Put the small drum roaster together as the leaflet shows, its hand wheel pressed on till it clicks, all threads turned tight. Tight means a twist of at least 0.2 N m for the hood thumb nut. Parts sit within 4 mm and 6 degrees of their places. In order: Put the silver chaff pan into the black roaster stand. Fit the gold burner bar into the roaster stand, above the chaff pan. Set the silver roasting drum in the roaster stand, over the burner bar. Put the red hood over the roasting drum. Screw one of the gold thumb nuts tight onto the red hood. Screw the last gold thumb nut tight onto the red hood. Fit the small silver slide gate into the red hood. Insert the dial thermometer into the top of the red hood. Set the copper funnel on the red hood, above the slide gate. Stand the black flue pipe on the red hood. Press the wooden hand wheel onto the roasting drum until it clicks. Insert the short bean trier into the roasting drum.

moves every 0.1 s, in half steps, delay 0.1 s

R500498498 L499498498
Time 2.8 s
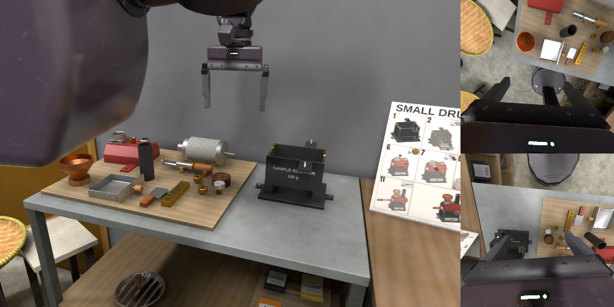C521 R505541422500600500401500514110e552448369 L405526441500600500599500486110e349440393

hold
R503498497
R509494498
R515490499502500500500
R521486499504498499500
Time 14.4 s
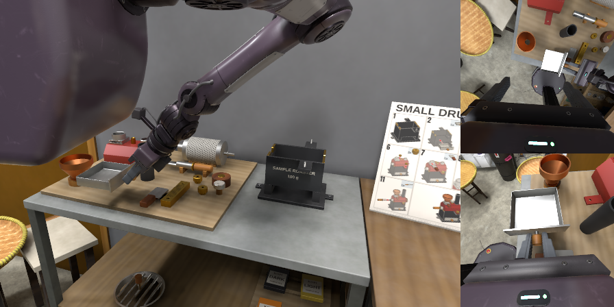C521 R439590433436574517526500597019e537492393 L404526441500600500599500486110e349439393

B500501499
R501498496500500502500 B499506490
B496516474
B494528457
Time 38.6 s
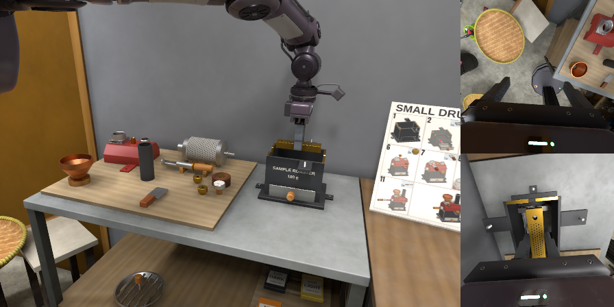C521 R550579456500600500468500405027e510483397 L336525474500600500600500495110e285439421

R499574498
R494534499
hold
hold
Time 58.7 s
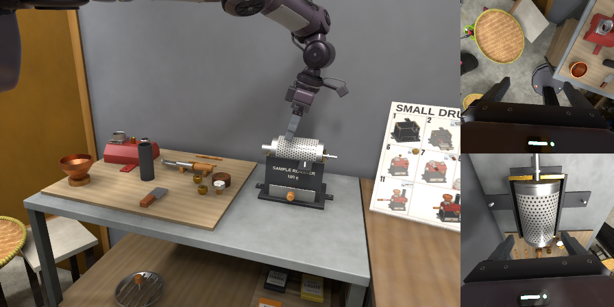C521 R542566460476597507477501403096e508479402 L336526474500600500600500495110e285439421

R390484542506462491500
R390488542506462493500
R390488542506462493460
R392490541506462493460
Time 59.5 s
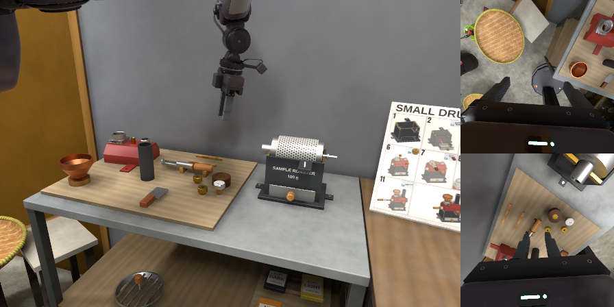C521 R495561479486599505534509407029e507474403 L336526474500600500600500495110e285439421

R392498541504462493500
R394500541504462493500
R392502541503462495500
R394508539501462494500e429492574
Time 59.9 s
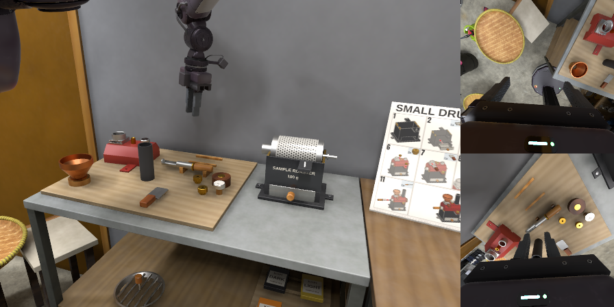C521 R471561489490599503561509421029e498472417 L336526474500600500600500495110e285439421

R397520538501462494500
R399530538501462494500
R401540537499462494500
R403542537501462494500
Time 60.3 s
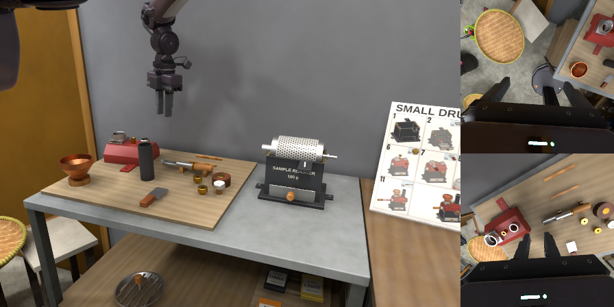C521 R448566498494600501582506442029e482472433 L336526474500600500600500495110e285439421

R404542535501464494500
R408538534501466494500
R424532527501470496500
R446522518501478496500
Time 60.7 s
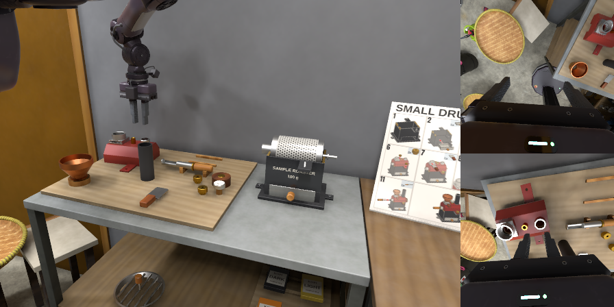C521 R426576506499600500595501468029e458478444 L336526474500600500600500495110e285439421

R473510508502488499500
hold
hold
hold
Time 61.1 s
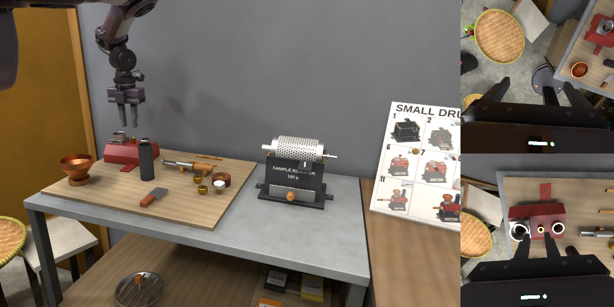C521 R418579509500600500598500478029e448481446 L335526474500600500600500495110e285439421

hold
R503500497
R507500497
R509500496
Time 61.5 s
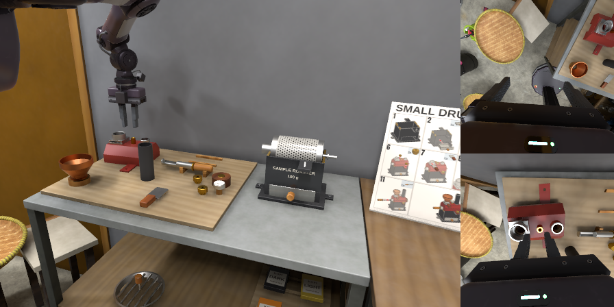C521 R419579509500600500598500478029e449481445 L336526474500600500600500495110e285439421

hold
hold
hold
hold
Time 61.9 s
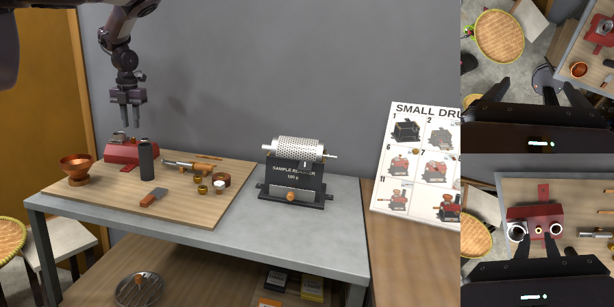C521 R419579509500600500598500478029e449481445 L336526474500600500600500495110e285439421

R503520495498502500500
R506542491
R506548491
R505542495
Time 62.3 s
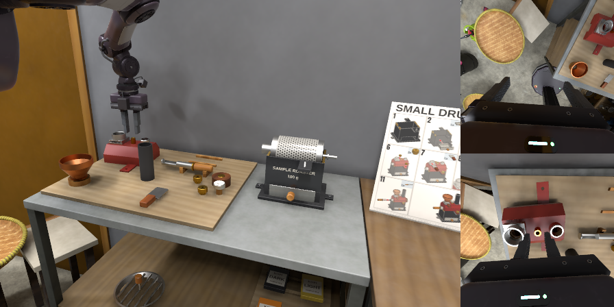C521 R420585509500600499597500477029e448484446 L336526474500600500600500495110e285439421

R503534497
R501524494
R499512494
R501502496
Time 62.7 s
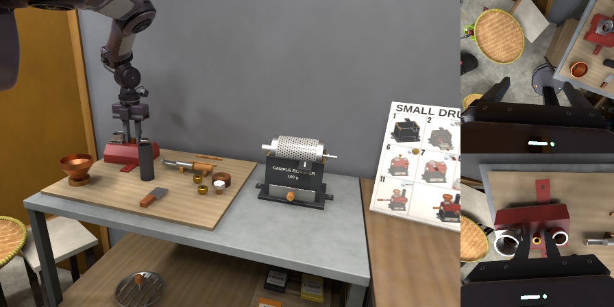C521 R420592509500600499597500477029e445490445 L336526474500600500600500495110e285439421

hold
R503498497500500500472
hold
R501498494
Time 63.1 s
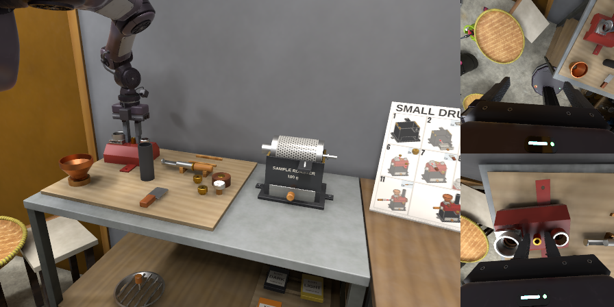C521 R420593509500600499597500477029e445490445 L336526474500600500600500495110e285439421

hold
hold
hold
hold
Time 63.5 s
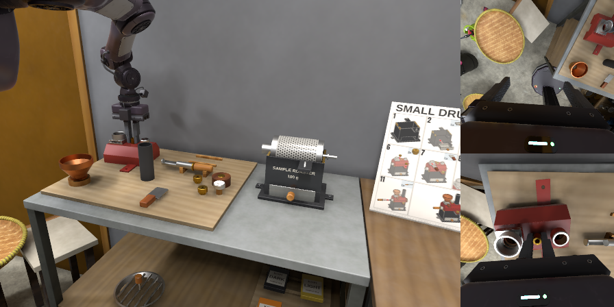C521 R420593509500600499597500477016e445490445 L336526474500600500600500495110e285439421

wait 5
R506466493
R511430490
R526402487502502500500e550434497
R540390477e562426488
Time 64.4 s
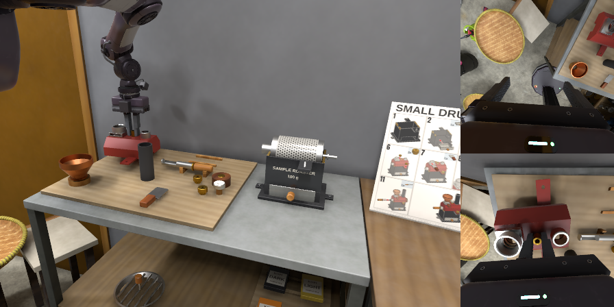C521 R423581508501600500597499477016e453481445 L335526474500600500600500495110e284439421

R550384473500504500500e560426481
R552384471
R551386473500502502500
R551390473500502502500e543436467
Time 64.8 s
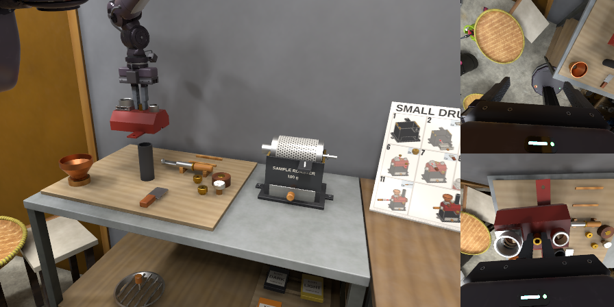C521 R432559503501600500597499475016e464468441 L336526474500600500600500495110e284439421

R563400469500504500500e540436462
R575418462e545444455
R593452452500502500500e555460449
R605482446500502500500e564482445
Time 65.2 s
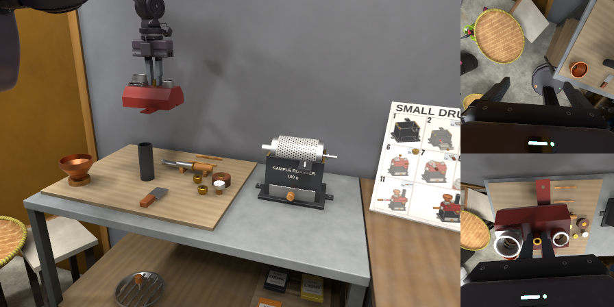C521 R450540494500600500596500473016e480453427 L336526474500600500600500495110e285439421

R612498444500504500500e567500444
R611502446e563508443
R607510447500502500500e559516442
R601516447500504500500e551524448
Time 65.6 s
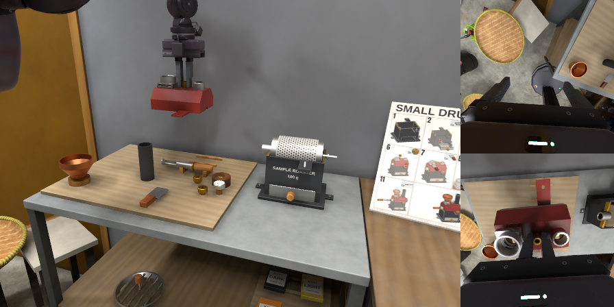C521 R475542483500600500596500471016e496454413 L336526474500600500600500495110e285439421

R582516455
R562510465
R531502481
R506496493
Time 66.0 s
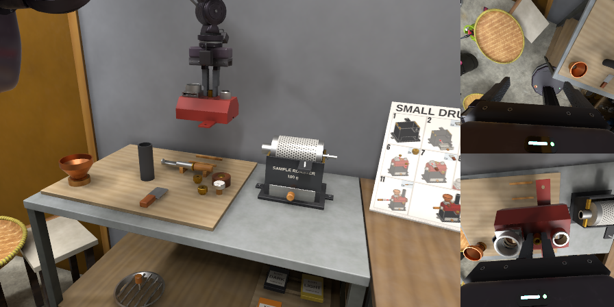C521 R490545475500600500595500470016e503458405 L336526474500600500600500495110e285439421

hold
hold
hold
hold
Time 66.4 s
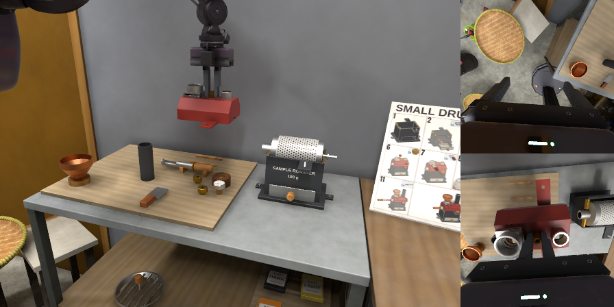C521 R490545476500600500595500470016e503458404 L336526474500600500600500495110e285439421

R497494497
hold
R494494499
hold
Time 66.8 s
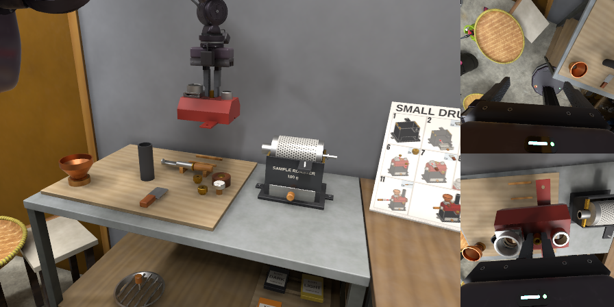C521 R490545476500600500595500470016e503458404 L336526474500600500600500495110e285439421

hold
hold
B499498500
B498490500
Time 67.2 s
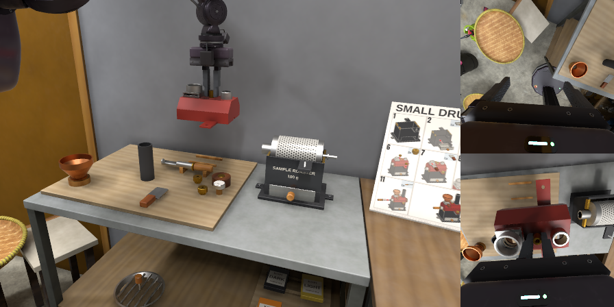C521 R489545476500600500595500470016e503458405 L336526474500600500600500495110e285439421

B495480499
B493470499
B490461498
B489454498
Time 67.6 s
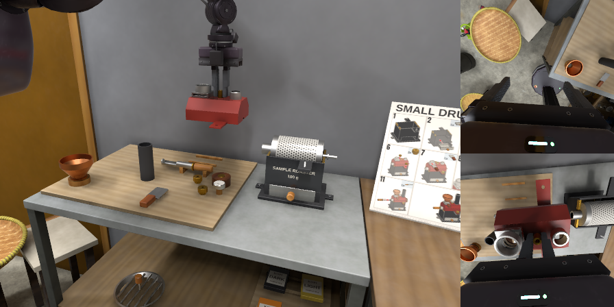C521 R498545473501600499595499470016e511458402 L345526471500600500600500495110e292439419

B487449498
B487446498
B487446498
B487447498
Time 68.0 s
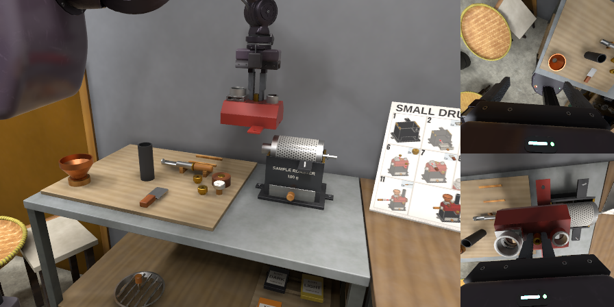C521 R524545465500600500595500469016e533458395 L370526464500600500600500494110e315439413

B488450499
B489456499
B491463499
B493471499
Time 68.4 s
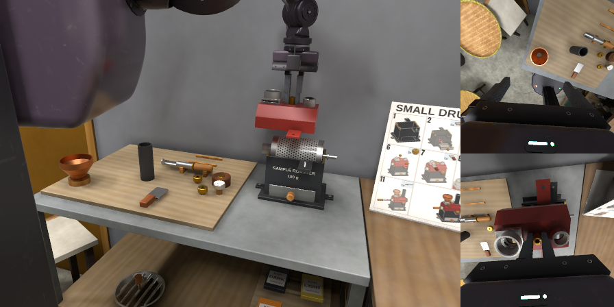C521 R546545458500600500595500469016e555458388 L392526458500600500600500494110e337439407

B495481499
B498491499
hold
hold
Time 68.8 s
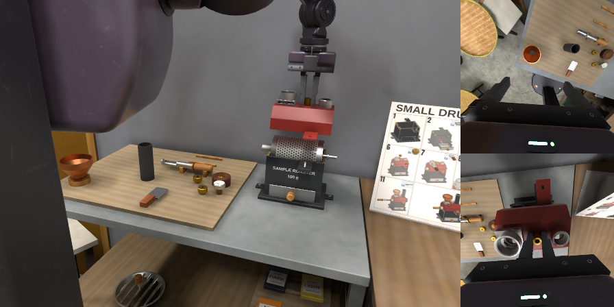C521 R553545455500600500595500469016e565458385 L399526456500600500600500494110e346439404

hold
hold
hold
R503512497
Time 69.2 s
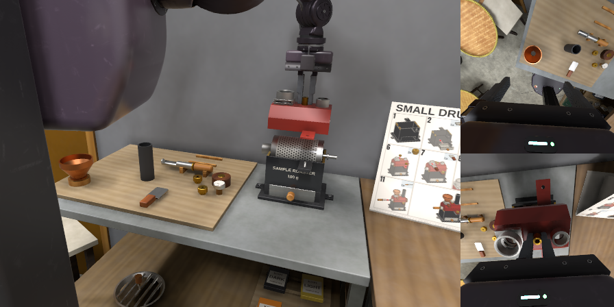C521 R552545456500600500595500469016e565458384 L398526457500600500600500494110e346439404

R500526500
R498530500
R498524501
R499510498
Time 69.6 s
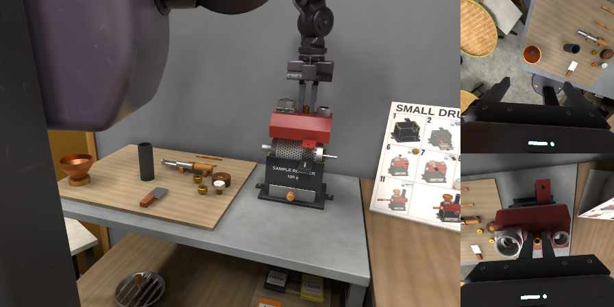C521 R553552456500600499595500469016e565460386 L399526456500600500600500494110e347439404

R499498496
L497498495
hold
hold
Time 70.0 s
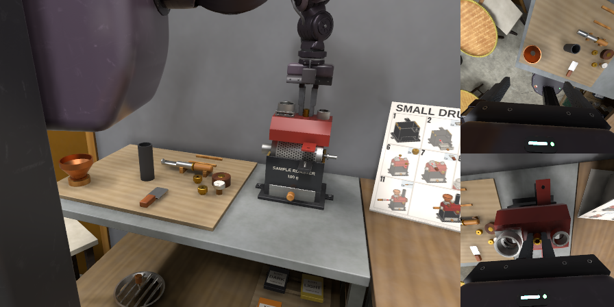C521 R553553456500600500595500469016e565461386 L399526456500600500600500494110e347439404

hold
R494494499
R494494501
hold
hold
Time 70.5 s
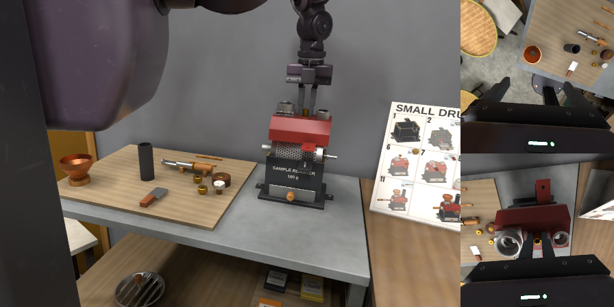C521 R553553456500600500595500469016e565461386 L399526456500600500600500494110e347439404

hold
R497496497
R495498497500498500500
R494500499
hold
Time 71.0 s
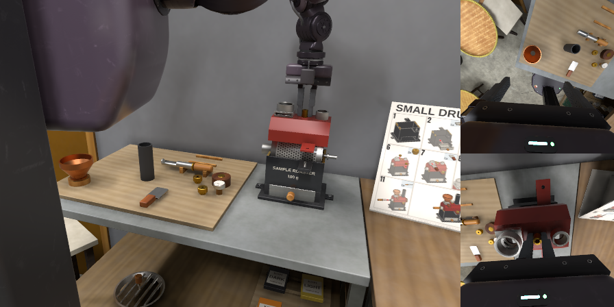C521 R552553456500600499595500469016e565461386 L399526456500600500600500494110e347439404

R497496497
R497500495
R497504495
R499504498
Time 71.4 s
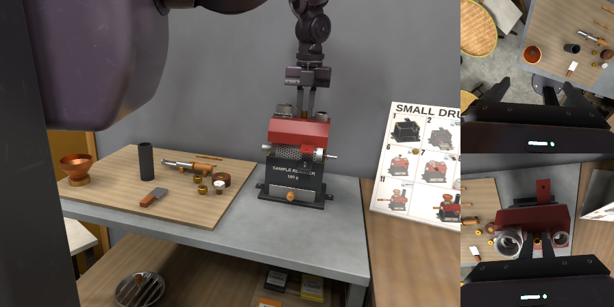C521 R552555457500600499595500470016e565462387 L399526456500600500600500494110e347439404

R499504498
R497504497
R497504497
R497502497e501514506
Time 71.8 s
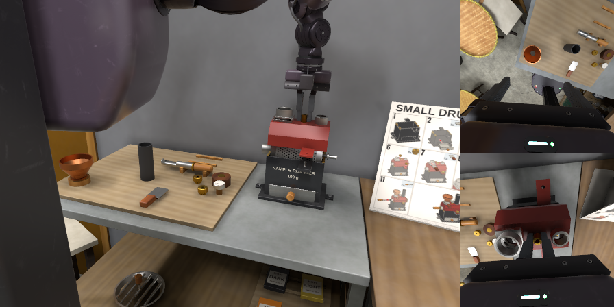C521 R552557457500600499595500470016e565462387 L399526456500600500600500494110e347439404

R497502497
R499506496
R499504498
R497504497
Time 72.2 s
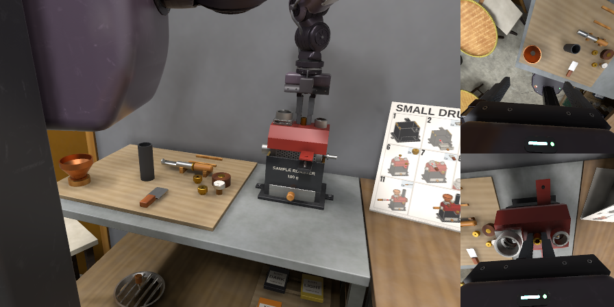C521 R552559457500600499595500469016e565465388 L399526456500600500600500494110e347439404

R497504497
R497504497
R497504497
R497504497
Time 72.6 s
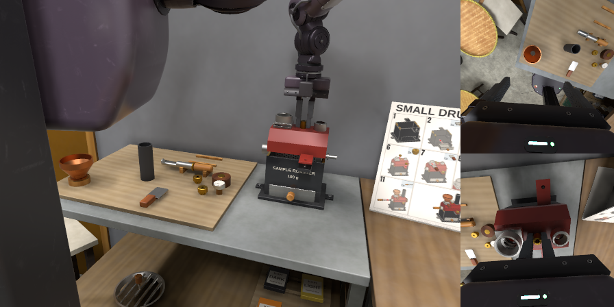C521 R552561457500600499595500469016e565466388 L399526456500600500600500494110e347439404

R499504498
R499502498
R497502497
R497504497
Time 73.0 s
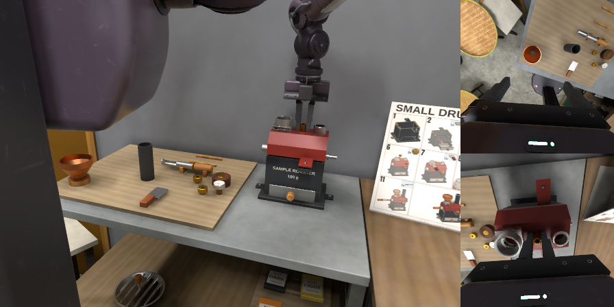C521 R552563457500600499595500469016e565466388 L399526456500600500600500494110e347439404

R497502497
hold
hold
R499500498500500500512
hold
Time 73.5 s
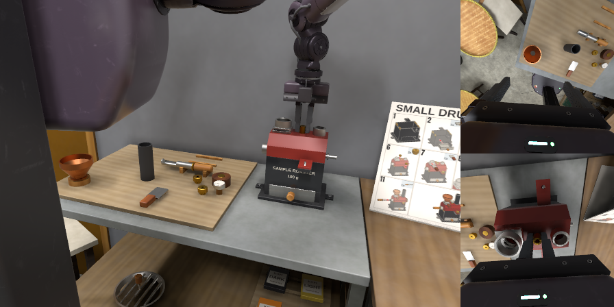C521 R552564457500600499595500470016e565467389 L399526456500600500600500494110e347439404

hold
hold
hold
hold
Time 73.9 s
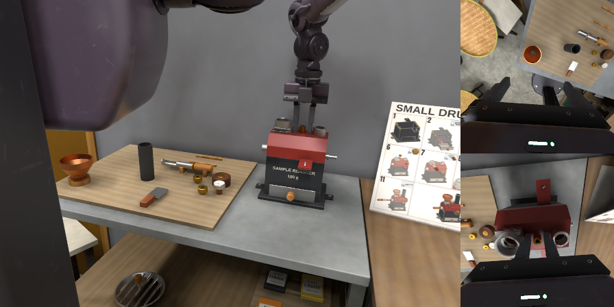C521 R552565457500600499595500470028e565467389 L399526456500600500600500494110e347439404

R497480495
R495452495
R475438494500490500512
R441442490500472500500
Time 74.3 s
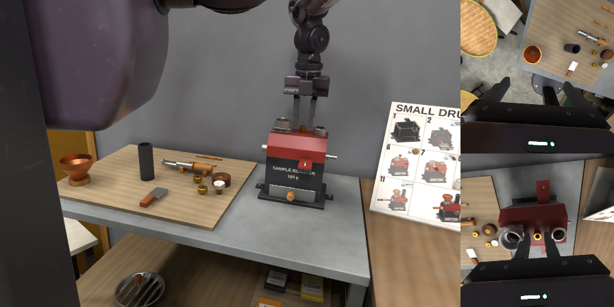C521 R551558456500600500596500470035e565466388 L399526456500600500600500494110e347439404

R406452488500456502500
R389466484500450502500
R383480483500446500500
R385490483500444500500
